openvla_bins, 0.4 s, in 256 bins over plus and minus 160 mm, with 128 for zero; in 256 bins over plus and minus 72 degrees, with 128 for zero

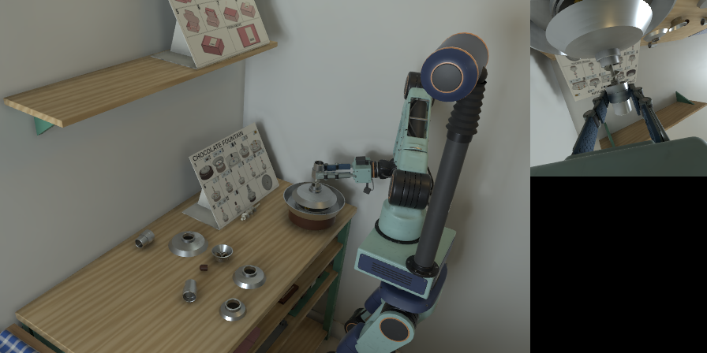R 215 -18 1868, -98 4 18, -13 49 -86, 45. Base. Camera 1897, 6 -87 -50

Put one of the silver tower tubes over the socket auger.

127 129 130 127 128 129 61 128 128 128
